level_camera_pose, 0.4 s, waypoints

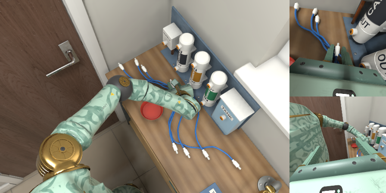R 103 736 -72, -61 7 79, 79 -3 61, 110. L 66 1078 515, -23 59 78, 96 0 28, 24. Base. Camera 1103, -5 92 39, 100 6 0
R526684232439507579579497561110 L516769379477559578596500528024 B500500500

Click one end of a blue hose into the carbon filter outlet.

L516770379477559578596500528000
